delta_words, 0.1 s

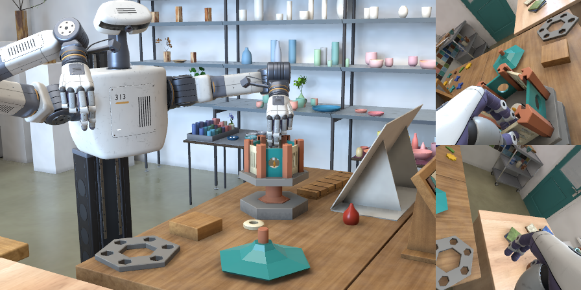R -313 228 1375, 0 100 0, 29 0 -96, 67, tips 15 6 124, 24 88 125, 7 88 126, -10 41 66, -21 39 59. L 158 356 1711, 0 100 -2, 8 2 100, 2, tips 16 -39 124, 24 -55 126, 7 -55 125, -10 -43 56, -22 -41 51. Base. Camera 547, 0 21 98, 100 2 0

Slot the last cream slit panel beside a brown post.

R open 1t500500500i500500500m500500500r500500500l500500500 L up 2 close 1t500502500i500499500m500499500r500500500l501501500 B500500500
